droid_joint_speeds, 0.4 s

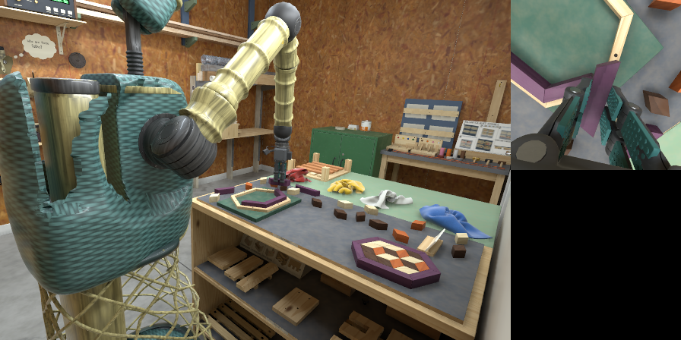R joints 137 -2 22 106 -25 -35 98, 697 -21 115, 0 -1 -100, 86 50 -1, 23. Torso joints 596. Base. Camera -304 -841 508, 69 68 -27, 71 -70 4

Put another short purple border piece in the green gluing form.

[0.04, -0.12, 0.14, 0.16, -0.08, 0.12, -0.14, 0.87, 0.000, 0.000, 0.000, 0.000]
